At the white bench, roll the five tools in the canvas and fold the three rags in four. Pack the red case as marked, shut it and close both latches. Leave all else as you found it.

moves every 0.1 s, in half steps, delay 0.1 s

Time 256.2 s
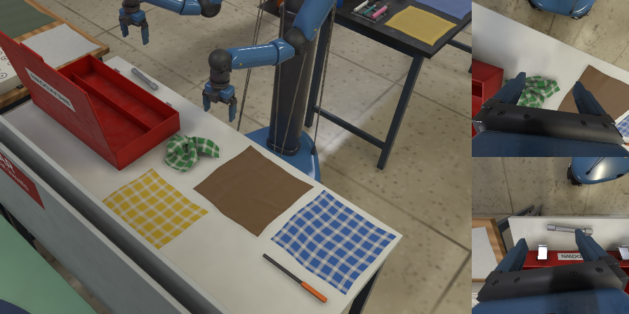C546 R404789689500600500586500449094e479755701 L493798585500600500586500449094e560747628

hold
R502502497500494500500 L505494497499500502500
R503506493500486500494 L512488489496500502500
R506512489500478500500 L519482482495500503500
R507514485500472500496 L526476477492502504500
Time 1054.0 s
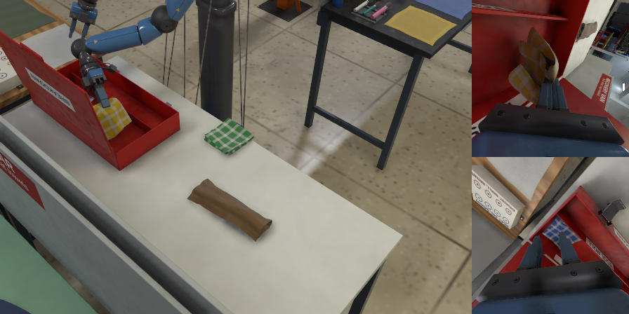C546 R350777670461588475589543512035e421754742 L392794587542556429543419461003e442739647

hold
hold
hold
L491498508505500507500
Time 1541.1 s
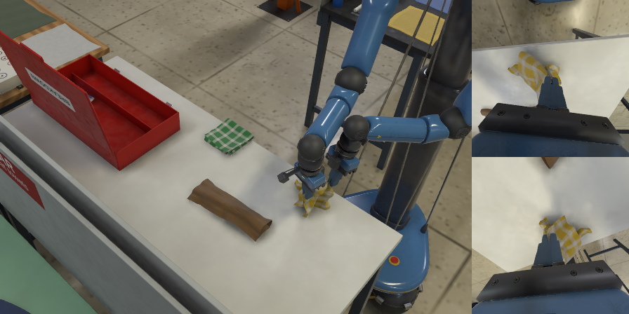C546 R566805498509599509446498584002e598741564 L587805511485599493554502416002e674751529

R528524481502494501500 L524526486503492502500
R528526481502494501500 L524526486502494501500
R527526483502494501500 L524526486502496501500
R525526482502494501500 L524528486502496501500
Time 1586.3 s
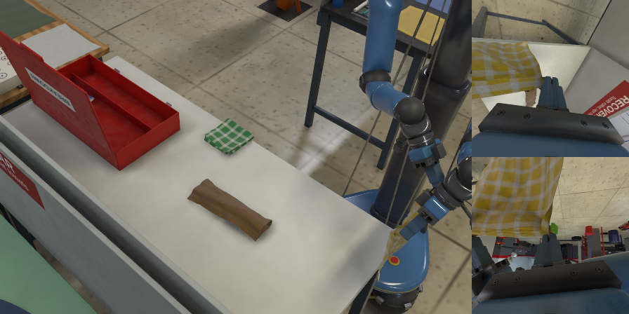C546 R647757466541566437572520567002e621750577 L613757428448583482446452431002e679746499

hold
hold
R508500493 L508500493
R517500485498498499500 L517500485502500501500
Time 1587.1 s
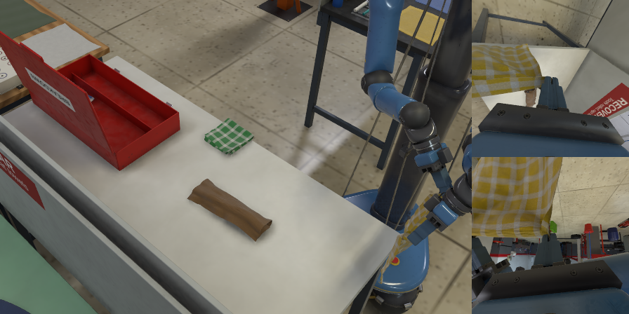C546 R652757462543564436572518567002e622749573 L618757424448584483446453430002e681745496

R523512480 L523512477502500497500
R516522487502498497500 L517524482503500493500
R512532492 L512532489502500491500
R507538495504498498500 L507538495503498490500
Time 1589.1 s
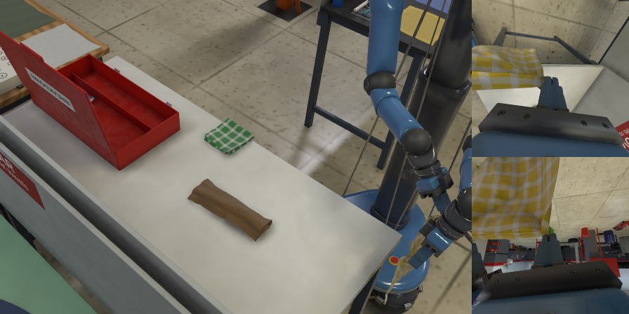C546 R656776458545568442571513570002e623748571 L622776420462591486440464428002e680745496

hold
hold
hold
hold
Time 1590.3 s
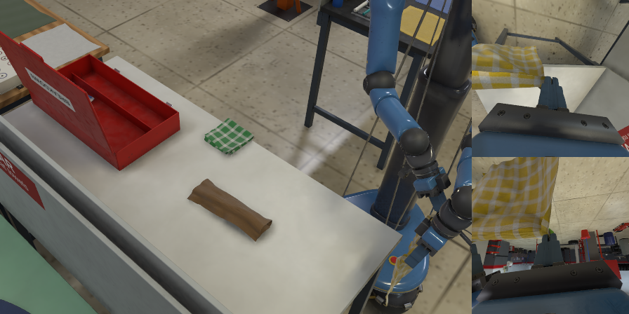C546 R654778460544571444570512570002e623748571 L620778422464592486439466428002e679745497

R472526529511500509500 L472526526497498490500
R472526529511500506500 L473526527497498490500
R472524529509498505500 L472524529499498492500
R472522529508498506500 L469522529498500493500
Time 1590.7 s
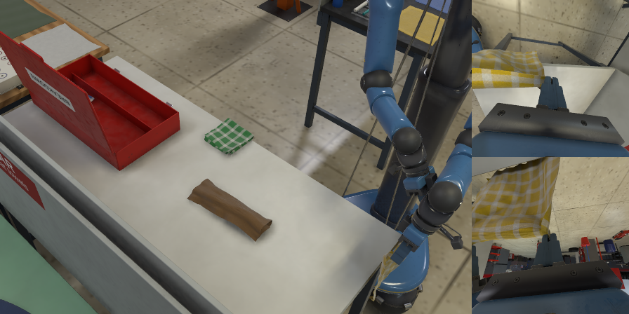C546 R648784466540577450570510571002e622749574 L613784428472595484437470428002e676745500

R469522529508500506500 L468520528498500496500
R469522529506500505500 L469520529498498496500
R469522529506500505500 L469520529498498496500
R468520531506500505500 L469520529498500496500
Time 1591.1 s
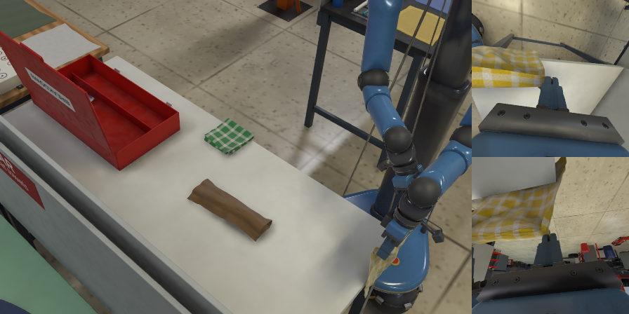C546 R641789473537581454569510572002e620751578 L606789435476596483437471428002e673746503

R469520529506500505500 L468522531
R469522529508500506500 L466520529500500497500
R468520531506500505500 L468518528
R468516531505500504500 L468516528
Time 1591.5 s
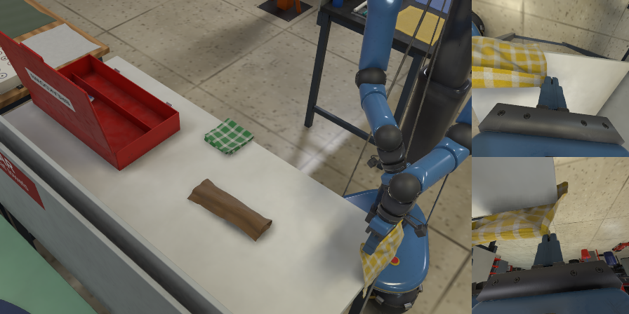C546 R634793479533585458569509572002e619752582 L599793441478596482436472428002e670746505

R467514532505500504500 L465514531
R467514532506500505500 L464512533
R467514532506500505500 L464512533
R465512531505500504500 L463512530502500501500
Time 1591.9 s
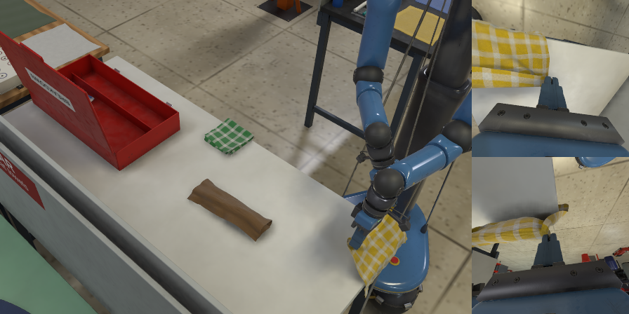C546 R626797486530587462568508573003e618753587 L591797448479596482436472428002e667745507

R464514533506500502500 L463514530
R465514534506500502500 L465514531502500501500
R467512532505500504500 L465510531
R465510534506500505500 L463508530502500504500
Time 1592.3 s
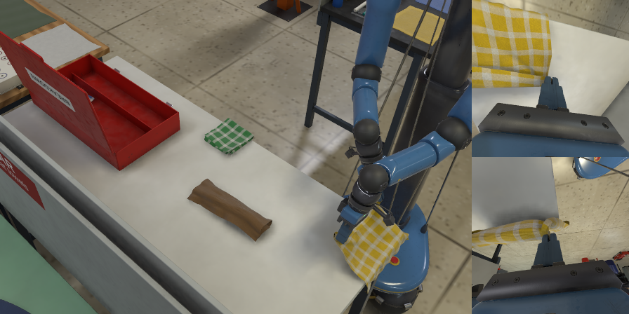C546 R618800493528589465568507573003e617754591 L583800455478596483436473428002e663744509

R464508533506500505500 L464506533503500505500
R464504533505500504500 L463504534503500505500
R465504534505500504500 L461504533503502505500
R464504533506500505500 L462502531
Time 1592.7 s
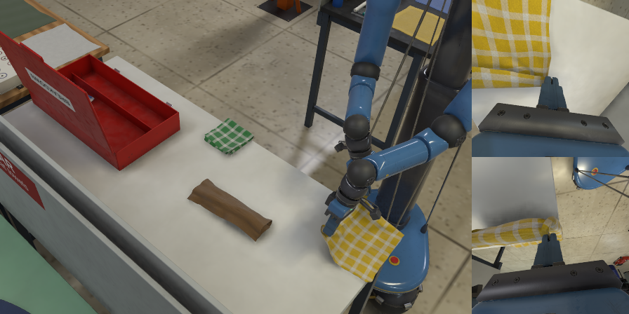C546 R610801501525591468568507573003e617754595 L575801462475596486437473428002e660742510

R463502534506500505500 L462502531502500504500
R463504534505500504500 L461502533503500505500
R465504531506500502500 L465502531503500505500
R470502528505500504500 L469502529503500505500
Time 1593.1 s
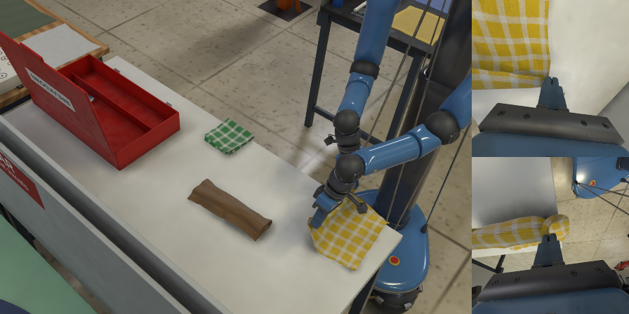C546 R601802508523593472568506573003e617755598 L567802469472595488437472427002e655740511

R474502523505500504500 L474502523
R481502518 L480500515502500501500
R490500510 L491500508502500501500
R498500503502500501500 L498500503
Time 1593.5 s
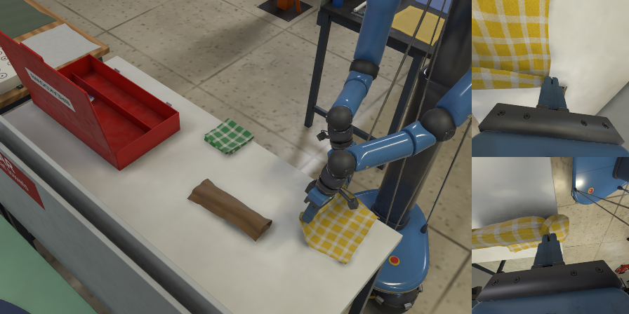C546 R596803513521594474568505574003e617755600 L561803474470595490437472427002e652738512

L500500500
R503500500
hold
hold
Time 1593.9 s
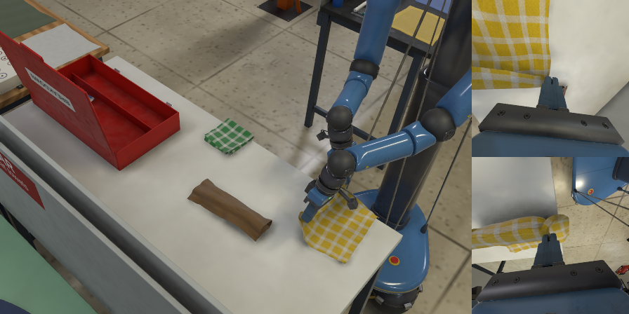C546 R596803512520595475567505574003e617755600 L561803474470595490437472427002e652738512

R507496498502498501500 L507496495502498501500
R512494494503496502500 L516494490504496501500
R516490490503494505500 L522492485506496502500
R520490488505494507500 L527490483507494503500
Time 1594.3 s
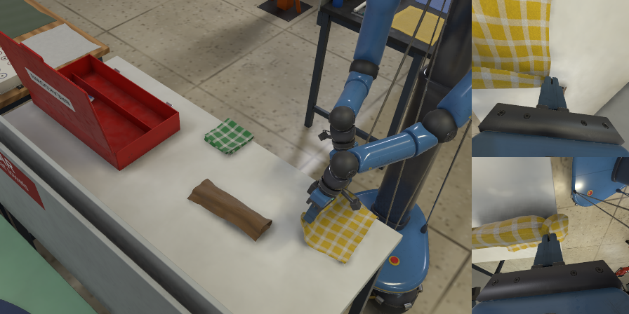C546 R598802512519595476566505575003e617755599 L564802473470595492439474425002e653739512

R523490487505494507500 L528490481510494503500
R523494487503494505500 L528494481509494502500
R521502486505496504500 L528502481506496502500
R523510487505498504500 L527510483504500501500
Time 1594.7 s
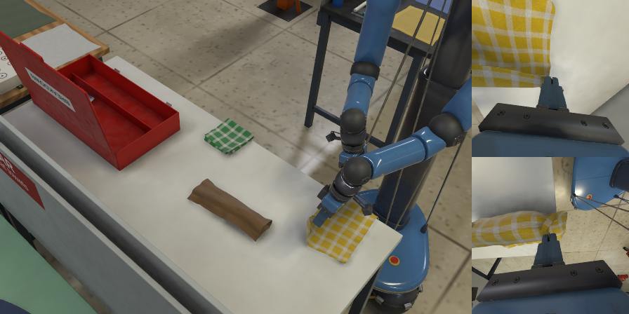C546 R603800509515597480562506578002e617755596 L570800469468595496443477421002e658741510

R524512486505500504500 L527514483504502501500
R524512486505500504500 L528514481506500502500
R524512486505500504500 L528512481506500502500
R524512486505500504500 L528512481504500501500
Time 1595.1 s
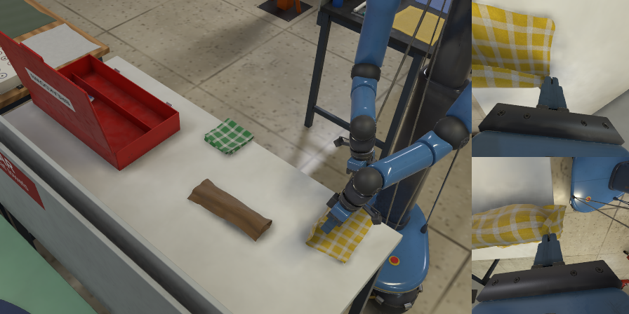C546 R608803505512598484562505579002e617754593 L576803464466594500442480421002e662743509

R523516487506500502500 L525516484503500502500
R520520491504500501500 L524522486503500502500
R519522489503500502500 L523524487503500500500
R519524489503500502500 L521524486503500500500
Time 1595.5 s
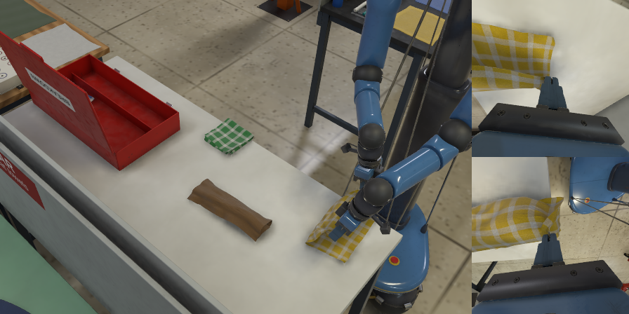C546 R612807503510599487561504579002e618754589 L582808461465594503442481421002e665744507

R517524491503500502500 L518522487
R517522491503500502500 L517520488503500500500
R513516493503500502500 L515518491
R509512495 L512512492
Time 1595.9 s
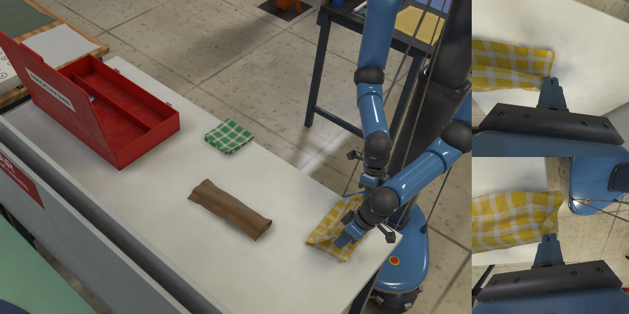C546 R616813500508599490561503579002e618753586 L586813458466594506442483420002e666744506

L507506495
R502502501
hold
hold
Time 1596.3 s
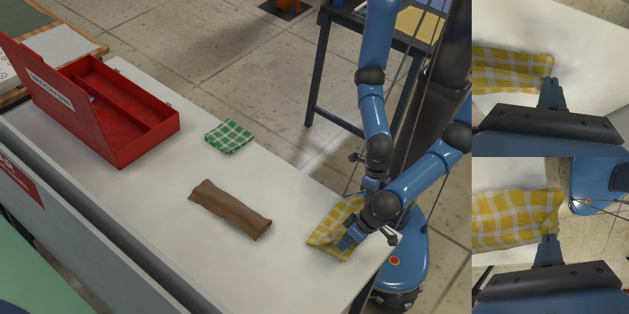C546 R617814500508599490561503579002e619753585 L587814457466594505442483420002e667744505

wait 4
L500500500
R503504500502500501500 L503506500501500498500
R506510499503500502500 L505512497502500497500
R507516498503500502500 L507516495501500496500
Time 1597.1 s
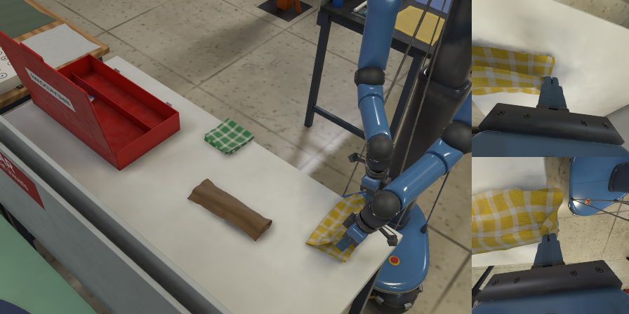C546 R617814500507599491561503579002e619753585 L587814458466594506442484420002e667744505

R508520496503500502500 L509518495502500494500
R508520496503500502500 L511520496502500494500
R508520499503500502500 L509522495502500494500
R507522498505500504500 L508522496501500493500
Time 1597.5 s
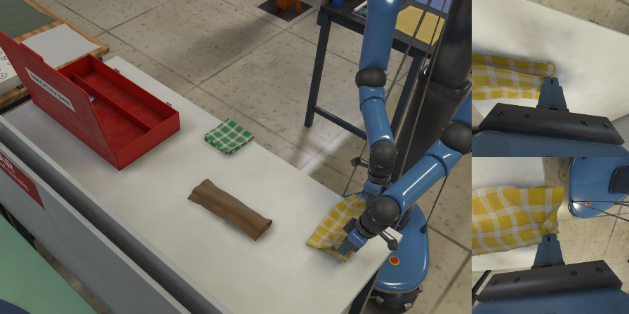C546 R619819499505600493561502579002e619752582 L589819457470595508441488420002e665743503

R505522497 L507520495501500493500
R504516498503500502500 L505516497502500494500
R503510500 L504512498
R503506500 L501506498501500498500
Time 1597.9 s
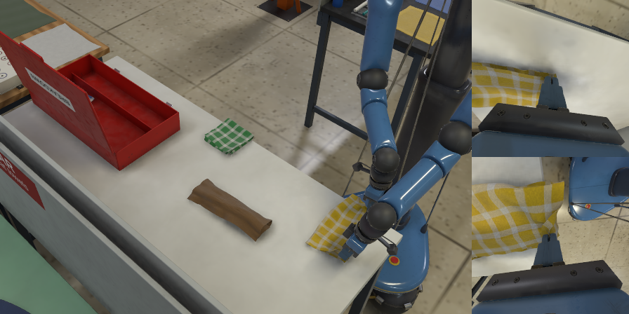C546 R620823498503600496561501579002e620751580 L591823456475596509440492420002e662740500

hold
hold
hold
hold
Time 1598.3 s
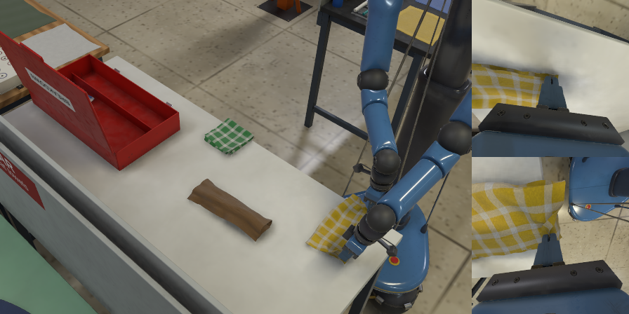C546 R620824498503600496561502579002e620751579 L591824455476596510440493420002e661739499

hold
R499500502501500498523 L500500500500500500518
hold
R502498501500500500500
hold
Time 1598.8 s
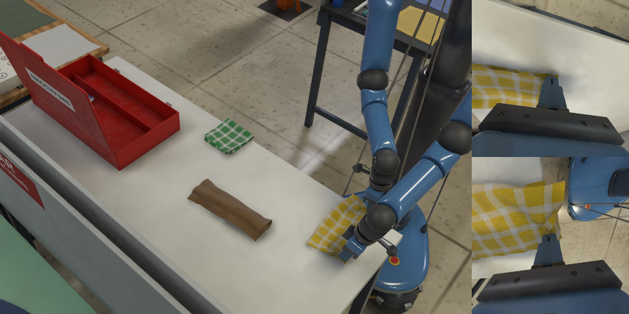C546 R620824498503600496561501579002e620751579 L591824455476596510440493420002e661739499

hold
hold
hold
hold
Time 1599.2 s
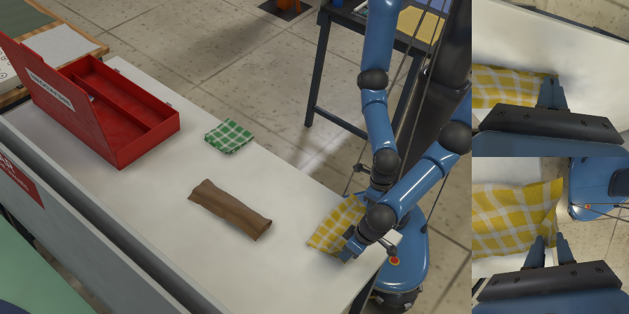C546 R620824498503600496561501579025e620751579 L591824455476596510440493420012e661739499

hold
R500500500
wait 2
R505494507 L497494495498500499500
R508486512 L493486489497500498503
R510480513 L493478487498500496500
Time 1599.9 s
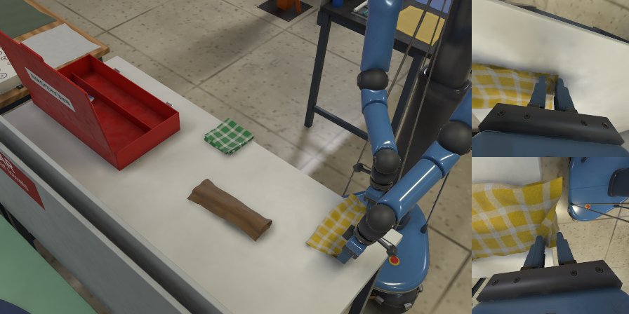C546 R621823499503600496561501579025e620752581 L590823454476597509440493420020e660738499

R510474513 L494472488498502496500
R507468508 L496468492495500496500
R503466505 L498466496494500498500
R502464504 L500464497494500498500
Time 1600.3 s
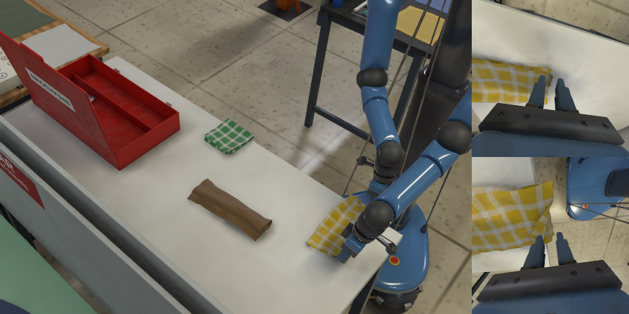C546 R623818501503600496561501579025e620752583 L589818452479597507440493421023e660738498

R502466504 L500464497
R500472503 L500472497497500498500
R500480503 L500480497
R500490500
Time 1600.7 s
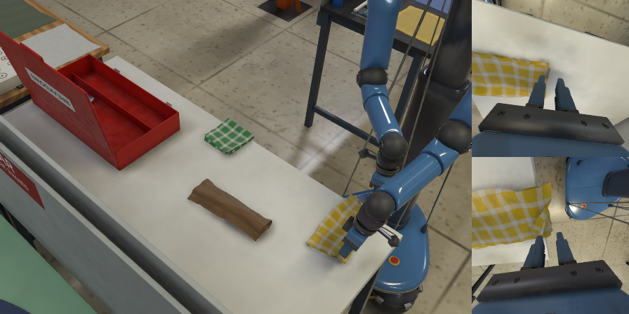C546 R623811502503600496561501579025e620752584 L589811452480598504439491421023e661739500

hold
hold
L500498500
R500500500498500499494 L502498501500500500494
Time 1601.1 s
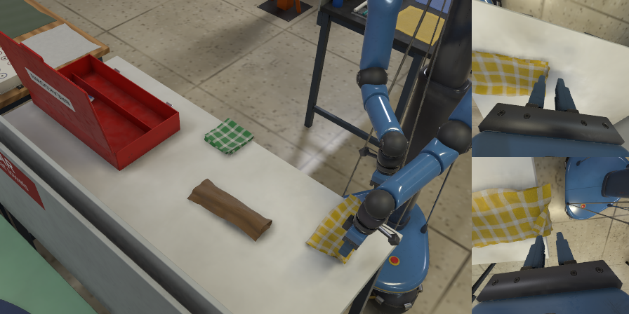C546 R623809502503600496561501579025e620752584 L589809451480598503439491421023e661739500

R493502492496500499500 L497504510496502499500
R486506486490502500485 L492510519493506499486
R479510478486506499500 L489514527491508498500
R474512474484506498495 L487518533491508498484
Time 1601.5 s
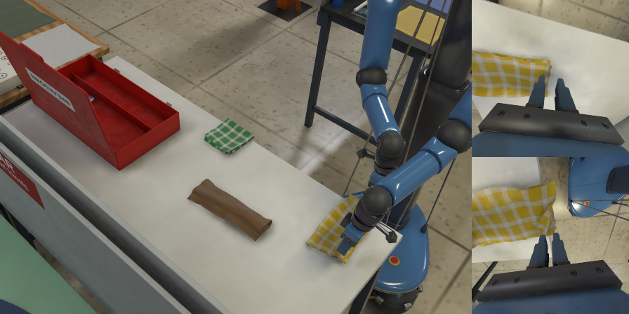C546 R621810500504600491562505578010e620753585 L588811454481598500437488423018e661740502

R474518474486506499500 L487524533495506496500
R477524474487506497493 L489528532498502496495
R480524474487504497500 L489530530499500494500
R482524475488504498500 L492532529
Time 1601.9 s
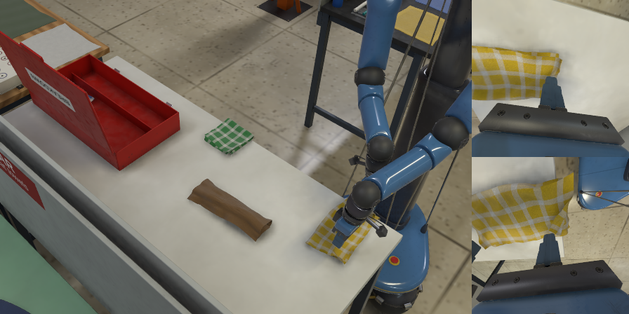C546 R615815494505598480566512574000e619753585 L585817462484599498434488426000e660741506

R488528483491504498500 L493528522501500498500
R495530491 L497528513
R498528496497500500500 L498520506
R498522499 L499514502
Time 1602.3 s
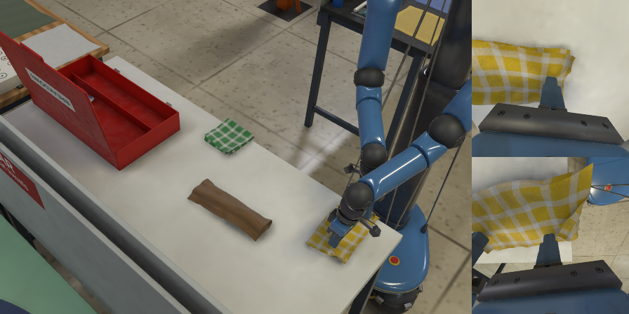C546 R613822490506597475567515573000e618752583 L584824466486599498434489426000e656740506

R500512503 L500508500
hold
hold
hold
R500500500
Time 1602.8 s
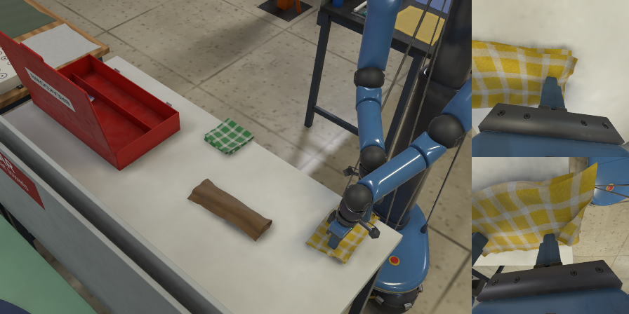C546 R613824490506597475567515572000e618752584 L584825466486599498434489426000e656739506

L500502500
hold
L500502500
hold
hold
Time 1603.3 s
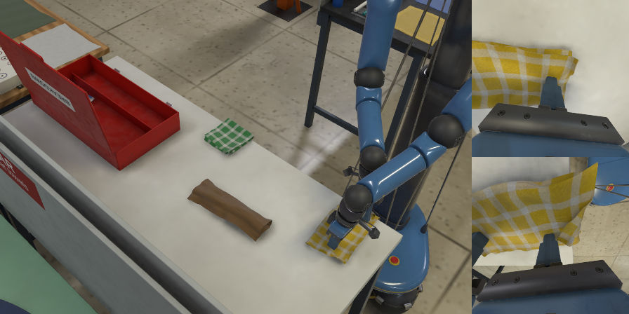C546 R613824490506597475567515572000e618752583 L584825466486599498434489426000e656739506

L500500500
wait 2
R506500505503500500500
R513500513504500498500 L499502502
R516500518508500496500
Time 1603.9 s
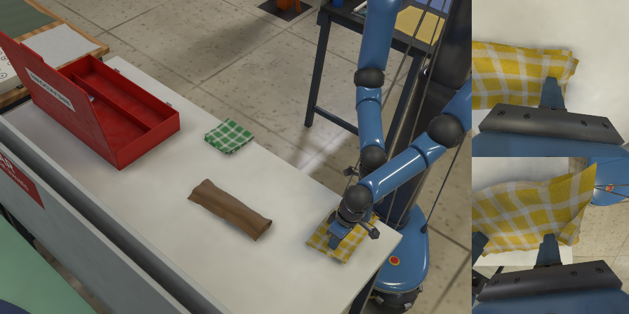C546 R614824491506597476567514573000e618752583 L584825465486599498434489426000e656739506

R521500522509500495500 L500500500
R521500522508500496500 L500502500
R521502525508500499500
R521502522506500499500
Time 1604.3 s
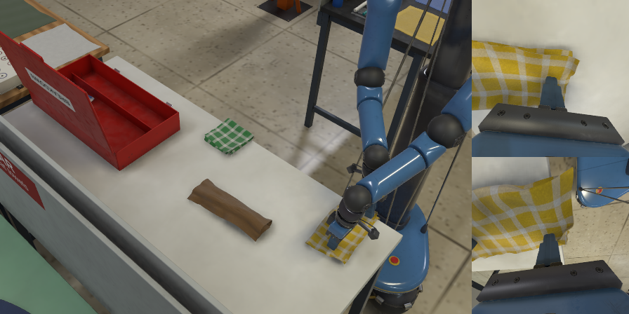C546 R618824495509598481568508573000e619753585 L583826466486599498434489426000e655739506

R520502523504500501500 L500502500
R520502523504500501500 L500502500
R518502522506500499500
R518502522504500501500
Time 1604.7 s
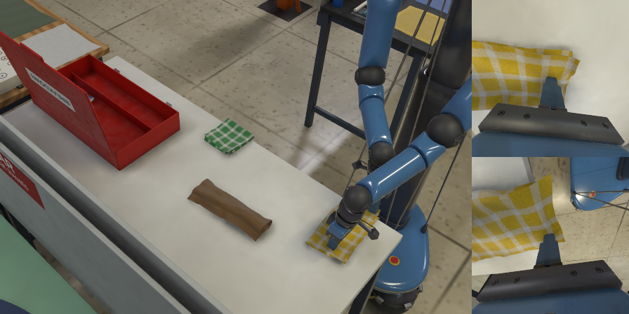C546 R622824500508599485568506573000e620753588 L583826466486599498434489426000e655738506

R518500522
R518500522
R517498521499500502500
R512494520496500505500
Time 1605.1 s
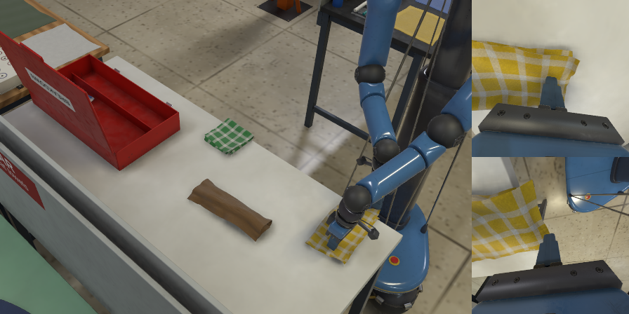C546 R626825505507599487568505573000e621754592 L583826466486599498434489426000e655738506

R509486517493500505500
R506482515493500505500
R503480512493500505500
R504482508495500503500
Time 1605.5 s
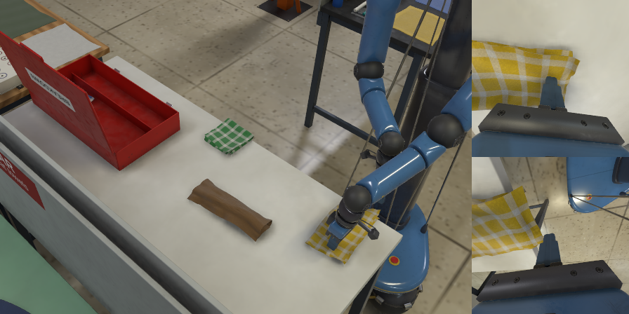C546 R628822510504598483567510573000e621755599 L583826466486599498434489426000e655738506

R502488507498500503500 L500504500
R500494503
L500502500
R500500500
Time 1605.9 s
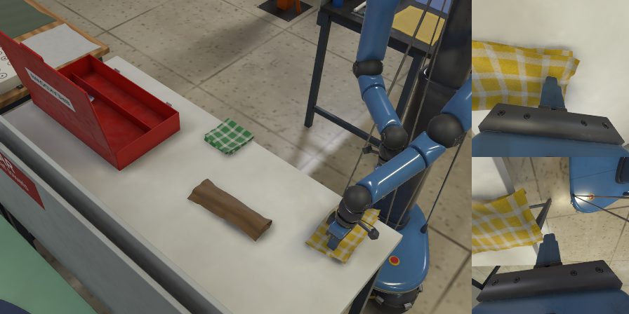C546 R629819511501598480567514573000e621755602 L583826466486599498434489426000e655738506

hold
hold
hold
hold
L497504498500502500500
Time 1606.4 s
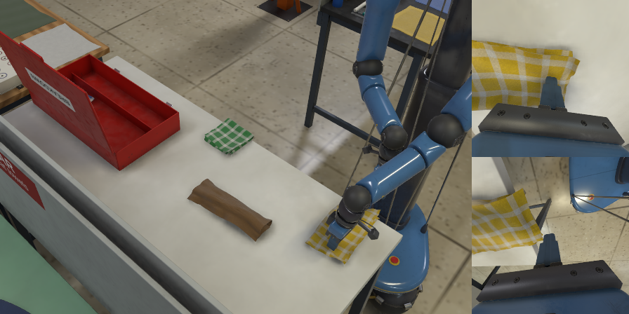C546 R629819511501598480567514573000e621755602 L583826466486599498434489426000e655738506

L493504497
L491502495500504500500
L489502494
L489502494500502500500
